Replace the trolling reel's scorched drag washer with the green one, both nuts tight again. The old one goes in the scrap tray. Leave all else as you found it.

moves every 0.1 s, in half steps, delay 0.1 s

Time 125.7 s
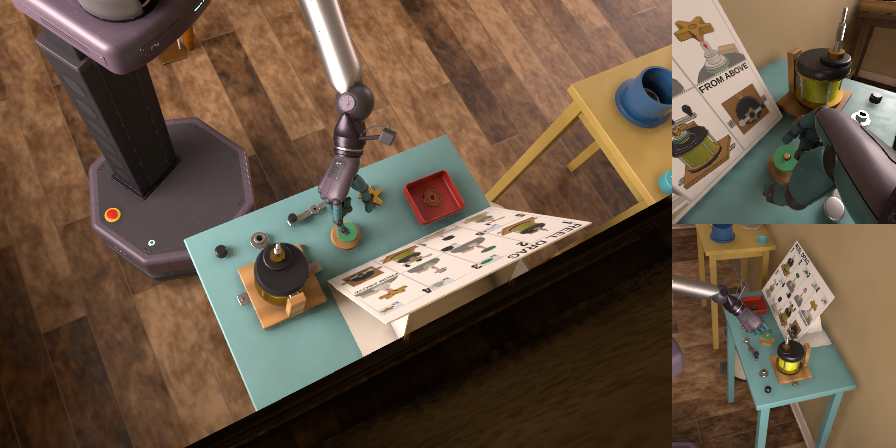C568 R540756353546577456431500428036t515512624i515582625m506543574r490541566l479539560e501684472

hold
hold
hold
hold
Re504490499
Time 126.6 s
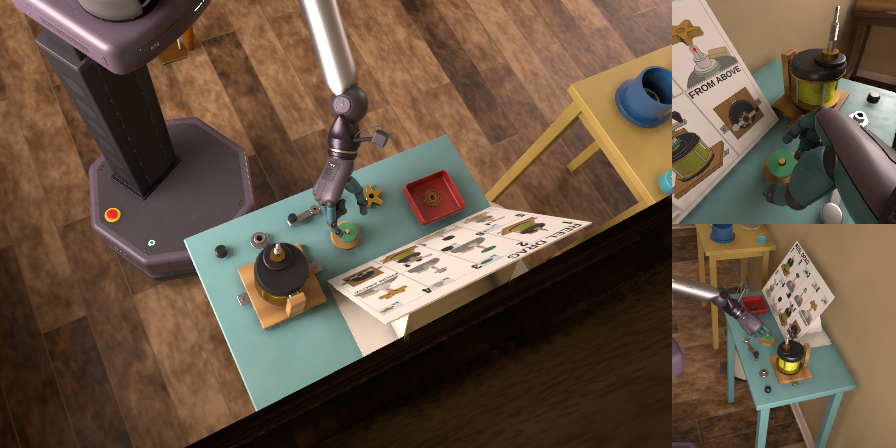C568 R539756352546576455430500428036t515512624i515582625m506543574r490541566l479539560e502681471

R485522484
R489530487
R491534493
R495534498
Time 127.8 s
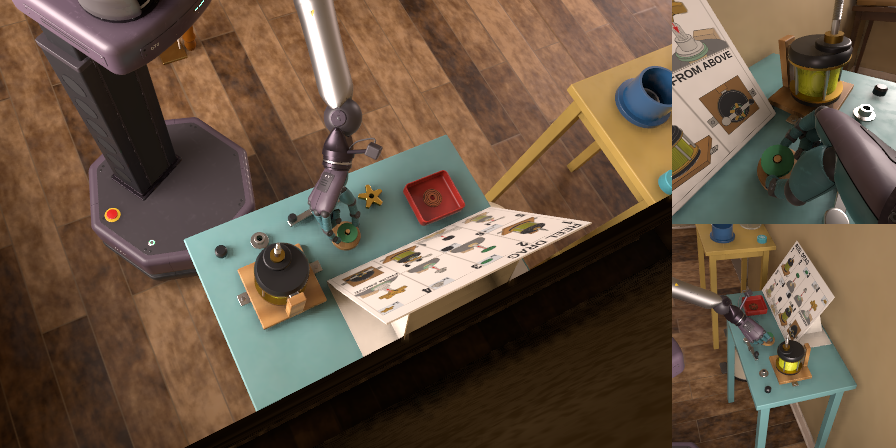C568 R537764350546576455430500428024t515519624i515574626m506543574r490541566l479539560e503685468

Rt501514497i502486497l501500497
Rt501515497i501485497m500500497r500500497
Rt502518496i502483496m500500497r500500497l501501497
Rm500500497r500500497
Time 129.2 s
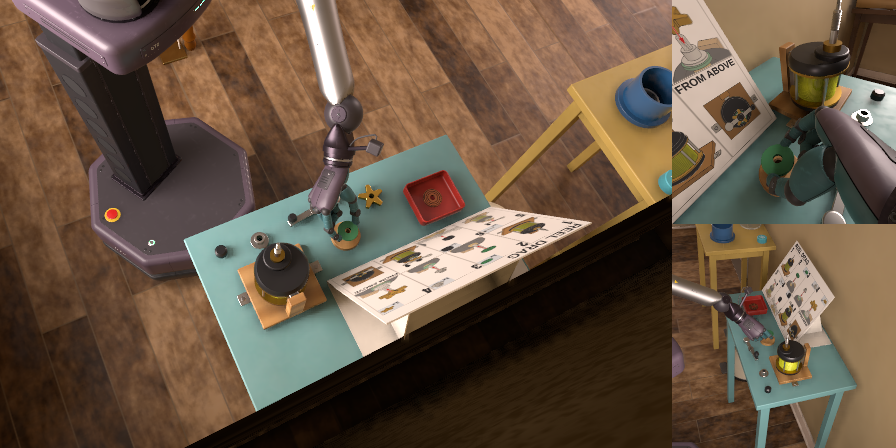C568 R537757350546577455430500429022t515521624i516573625m506545563r490542556l478541551e505678469

R453382473500508500500
R438384464500510500500
R427388458500510500500
R421394454500510500500
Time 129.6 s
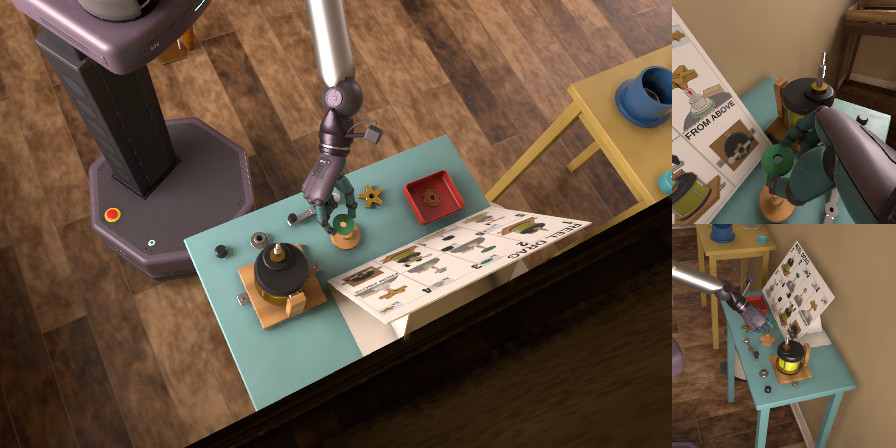C568 R530739346544577453427500432022t515521624i516573625m506545563r490543556l478542551e507661467

R418396451500510500500
R412402447500510500500
R407410444500510500500
R404434443500510500500
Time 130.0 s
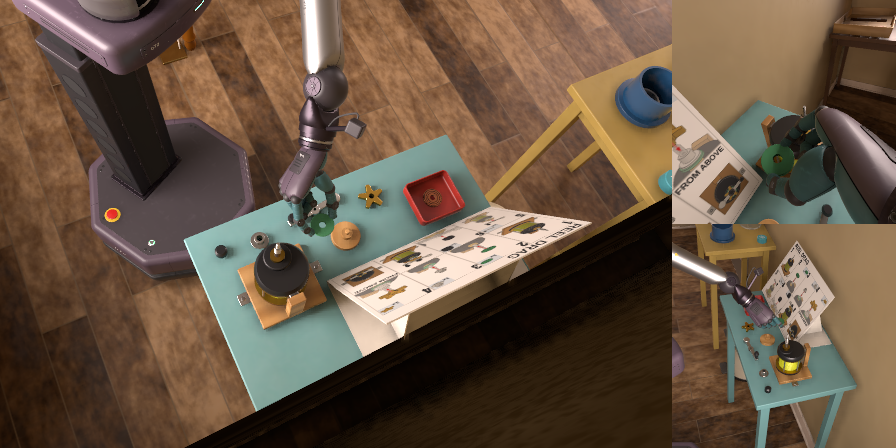C568 R517723338541577451423500436022t515521624i516573625m506545563r490543556l478542551e508644460

R405460445500508500500
R421496454500508500500
R444522466
R467528481
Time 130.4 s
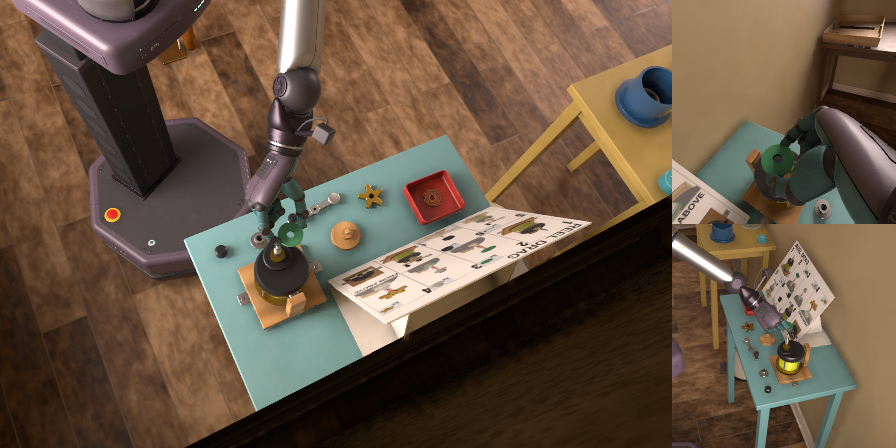C568 R503717330539577449420500440022t515521624i516573625m506545563r490543556l478542551e509635450

R482520492
hold
hold
hold
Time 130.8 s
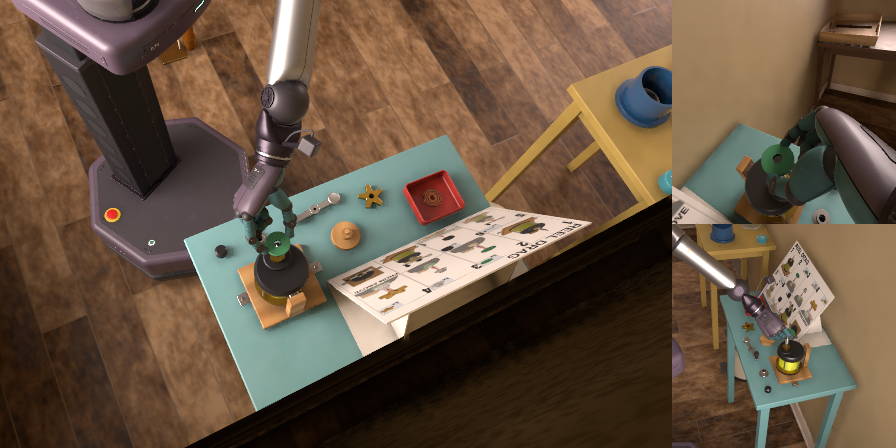C568 R501720328538577449420500440022t515521624i516573625m506545563r490543556l478542551e509636447

hold
R501504502498502501500
R502510506496502501500t503516497
R502524506
R500538504
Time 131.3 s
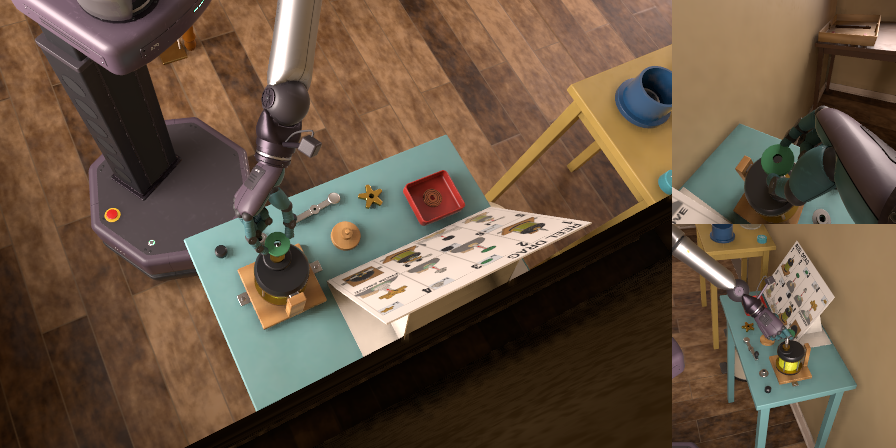C568 R501721329537576448419499441022t516521624i516573625m506545563r490543556l478542551e510640450

R498538501
R497532499
R497530499
R498534501
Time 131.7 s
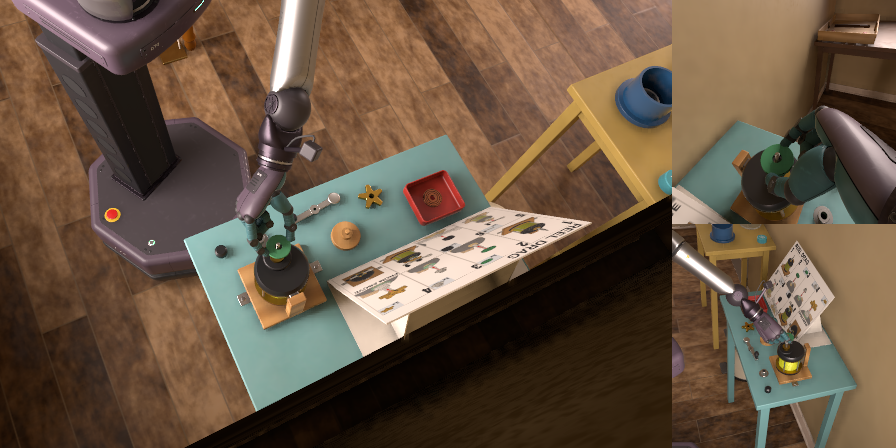C568 R501727329537576447419498441022t517521624i516573625m506545563r490543556l478542551e511644449

R498540501
R497542499
R497542499
R497538499t500512497i501487497
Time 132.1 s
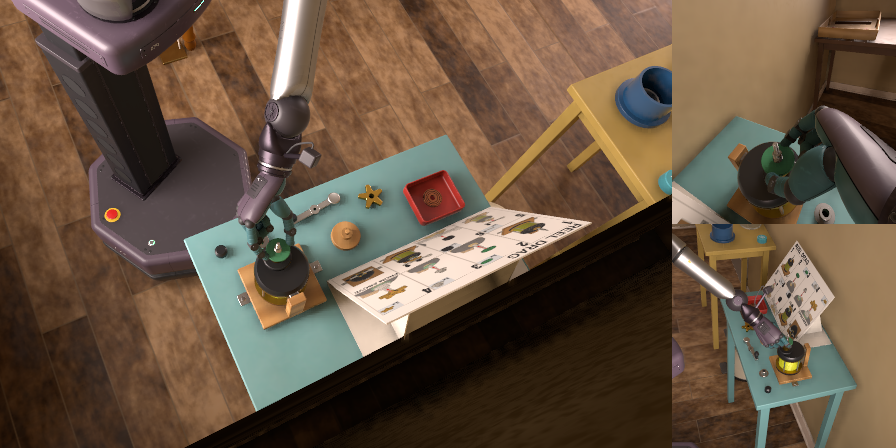C568 R501733329537576447419498441022t517522624i516573625m506545563r490543556l478542551e513650448

R497526499t500504499i500496499
Rt500499500i500501500
Rt500497500i500503500
Rt500495500i500505500
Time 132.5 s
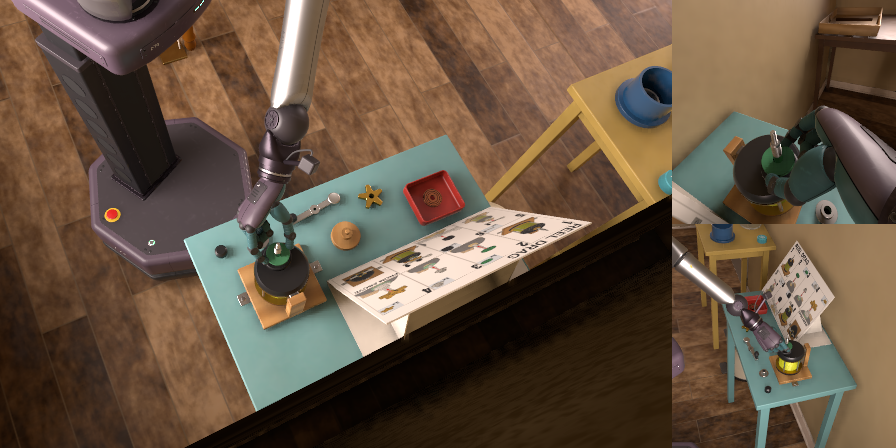C568 R501737329537576447419499441024t517520624i515574625m506545563r490543556l478542551e513652447

Rt499491500i500508500m500499505r500500503l501498502
Rt499493500i500506500m500498507r500499504l501497503
Rt499496500i500503500m500499509r500498507l500499504
Rm500500506r500499504l500499503
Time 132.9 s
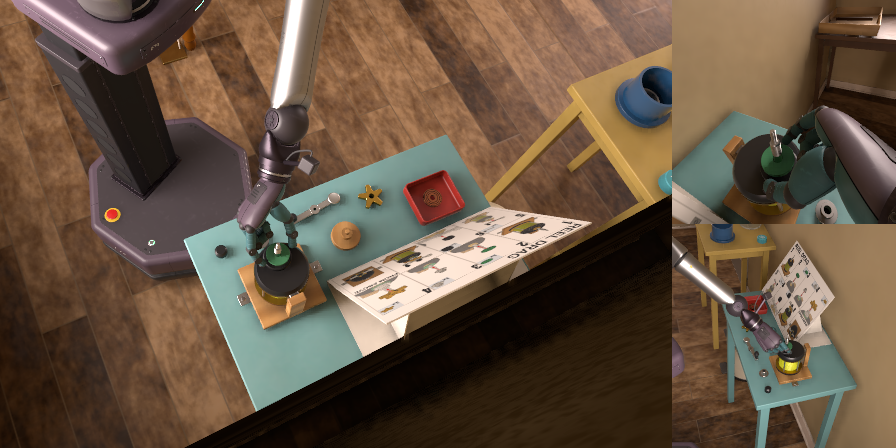C568 R501738329537576447419499441035t516512624i515581625m506543568r490542559l479539553e513652447

Rm500501504r500500504
Rr500500502l500500502
Rr500500502l501500502
Rm500500501r500500502
Rr500500502l500500502
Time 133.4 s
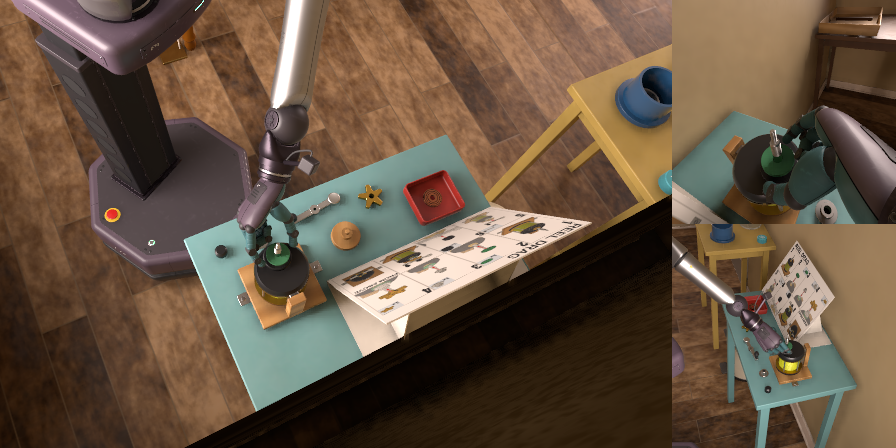C568 R501738329537576447419499441035t516512624i515581625m506544574r490541565l479539558e513652447

Rl500500502
R498496501r500499501
R497472499
R497444499
R497410499
